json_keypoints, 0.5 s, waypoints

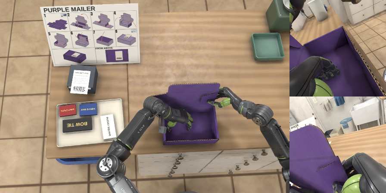R 551 -37 1050, 1 86 -51, 100 -3 -2, 3, tips 15 44 119, 20 61 123, 4 62 123, -12 63 121, -27 65 109. L 474 81 919, -23 -6 -97, -8 100 -4, 63, tips 15 -8 124, 21 -85 126, 4 -86 125, -13 -86 122, -28 -88 109. Base. Camera 97 266 2286, 37 -3 -93, -7 -100 0
{"right": {"points": [549.7, -140.2, 1110.4, 539.6, -36.5, 1049.8, 562.1, -37.1, 1049.2], "thumb": [14.8, 44.0, 119.3], "index": [20.4, 61.2, 123.5], "middle": [4.3, 61.9, 123.1], "ring": [-12.4, 63.3, 121.4], "little": [-27.3, 65.1, 109.3]}, "left": {"points": [501.8, 88.2, 1035.6, 470.8, 122.3, 917.3, 477.6, 39.7, 920.8], "thumb": [15.0, -7.6, 124.2], "index": [21.3, -85.5, 125.7], "middle": [3.9, -85.7, 125.3], "ring": [-13.1, -85.7, 121.6], "little": [-27.6, -88.1, 109.0]}, "base": [0.0, 0.0, 0.000]}

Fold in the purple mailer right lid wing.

{"right": {"points": [553.3, -136.2, 1109.3, 544.0, -32.6, 1048.7, 564.0, -33.0, 1048.2], "thumb": [17.9, 64.4, 110.8], "index": [20.0, 44.0, 117.9], "middle": [4.2, 54.3, 121.4], "ring": [-12.4, 58.4, 121.5], "little": [-27.3, 60.8, 109.3]}, "left": {"points": [500.9, 88.1, 1023.4, 468.7, 122.1, 905.7, 474.6, 41.0, 908.7], "thumb": [8.9, -11.2, 124.0], "index": [21.3, -85.6, 125.7], "middle": [3.4, -89.0, 126.2], "ring": [-12.2, -86.5, 122.7]}}
